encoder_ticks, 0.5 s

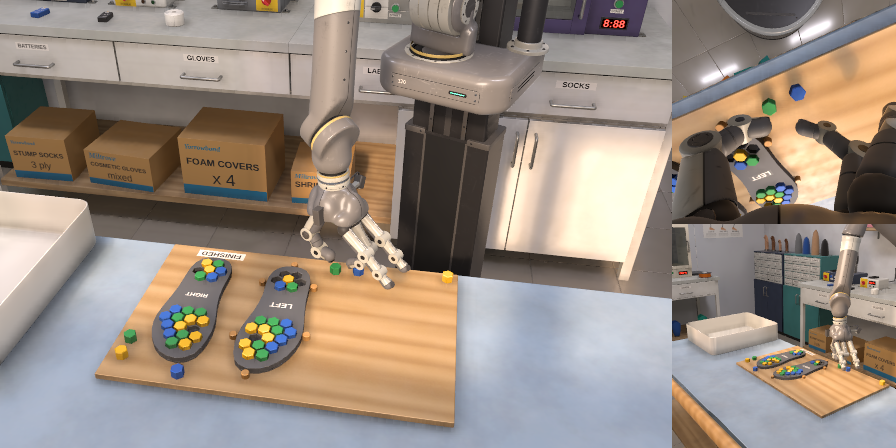R joints 8 45 5 125 9 12 -107, 470 4 56, 0 10 -99, 5 99 10, 29, tips 0 -27 158, 30 124 157, 0 25 160, -30 125 157. Torso joints 880. Base. Camera 1385 535 862, -71 -42 -56, -52 86 1
2142,2563,2107,3467,2148,2188,836,29,0,-27,158,30,124,157,0,25,160,-30,125,157,880,0,0,2048

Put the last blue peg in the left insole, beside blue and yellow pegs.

2118,2564,2120,3531,2254,2089,961,29,0,-28,158,30,124,157,0,25,160,-30,125,157,880,0,0,2048
